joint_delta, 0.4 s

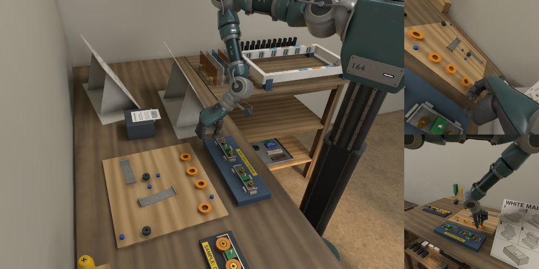R joints 40 93 -104 128 -6 -58 115, 264 -398 86, -6 -10 -99, 87 -50 -1, 23, tips 15 28 125, 24 65 126, 7 66 125, -10 40 66, -22 39 59. Torso joints 883. Base. Camera 968 119 754, -63 -49 -60, -64 77 4

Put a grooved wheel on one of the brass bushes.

R535464563359599649446501t500500500i500501500m500501500r500499500l500500500 B500500500
